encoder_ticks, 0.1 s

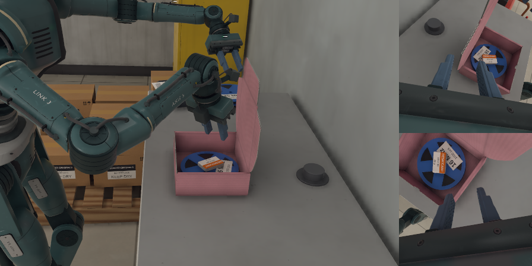R joints 61 35 -56 93 67 -82 -1, 549 -127 221, 26 31 -91, 75 -66 -1, 38. L joints 74 41 -71 54 126 -66 -72, 641 220 266, 26 -77 -58, -95 -32 0, 38. Torso joints 479. Base. Camera 400 -1088 743, 10 87 -48, 100 -8 5
2739,2445,1414,3106,2814,1109,2040,38,2892,2512,1243,2658,3478,1292,1233,38,479,0,0,2048

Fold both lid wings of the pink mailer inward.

2753,2506,1468,3070,2920,1105,1858,38,2891,2513,1243,2657,3478,1292,1231,38,479,0,0,2048
